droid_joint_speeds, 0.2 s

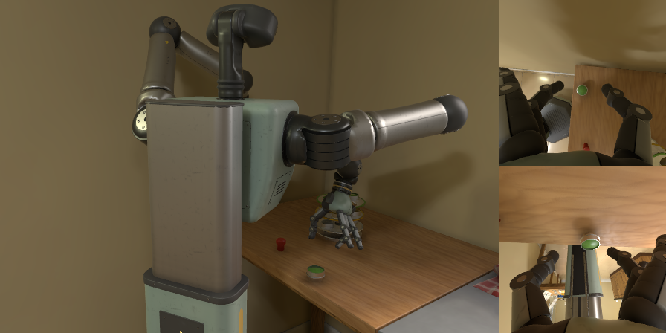R joints 106 48 -120 126 -67 25 -84, 314 -188 101, -43 16 -89, -34 -94 0, 76, tips 0 -48 145, 23 102 129, 0 46 146, -23 95 135. L joints 148 21 -138 122 -73 18 -40, 498 277 299, 24 44 -87, 87 -49 0, 59, tips 0 40 145, 23 -101 131, 0 -38 147, -23 -102 129. Torso joints 719. Base. Camera -836 -468 582, 88 41 -22, 42 -91 1

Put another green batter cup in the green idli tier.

[-0.29, 0.12, -0.07, 0.36, 0.13, -0.29, 0.15, 0.39, 0.000, 0.000, 0.000, 0.000, 0.000, 0.000, 0.000, 0.000, 0.000, 0.000, 0.000, 0.000, 0.00, 0.00, 0.00, 0.00, 0.00, 0.00, 0.00, 0.53, 0.000, 0.000, 0.000, 0.000, 0.000, 0.000, 0.000, 0.000, 0.000, 0.000, 0.000, 0.000, 0.000, 0.000, 0.000, 0.00]
